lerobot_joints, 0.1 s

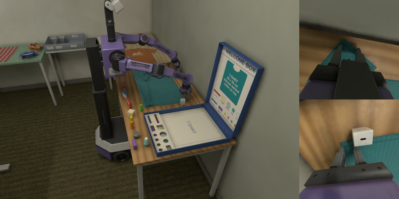R joints 89 32 56 61 89 70 94, 607 -280 19, 0 0 -100, -100 -2 0, 29. L joints 87 10 42 38 -47 -48 38, 719 211 23, 34 1 -94, 2 -100 0, 44. Torso joints 736. Base. Camera 1 -1588 1056, 17 78 -59, 98 -22 0
{"right_j1.pos": 89.0, "right_j2.pos": 31.7, "right_j3.pos": 55.7, "right_j4.pos": 61.0, "right_j5.pos": 88.8, "right_j6.pos": 69.8, "right_j7.pos": 94.1, "right_grip.pos": 31, "left_j1.pos": 86.7, "left_j2.pos": 10.3, "left_j3.pos": 41.8, "left_j4.pos": 37.9, "left_j5.pos": -47.0, "left_j6.pos": -47.9, "left_j7.pos": 37.6, "left_grip.pos": 46, "t1.pos": 736.0, "forward.pos": 0.0, "left.pos": 0.0, "turn_left.pos": 0.0}

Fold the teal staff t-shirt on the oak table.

{"right_j1.pos": 88.7, "right_j2.pos": 31.6, "right_j3.pos": 55.7, "right_j4.pos": 60.9, "right_j5.pos": 88.8, "right_j6.pos": 69.5, "right_j7.pos": 94.3, "right_grip.pos": 31, "left_j1.pos": 86.0, "left_j2.pos": 9.9, "left_j3.pos": 41.9, "left_j4.pos": 36.8, "left_j5.pos": -46.8, "left_j6.pos": -47.9, "left_j7.pos": 37.1, "left_grip.pos": 46, "t1.pos": 736.0, "forward.pos": -0.2, "left.pos": 0.0, "turn_left.pos": 0.0}
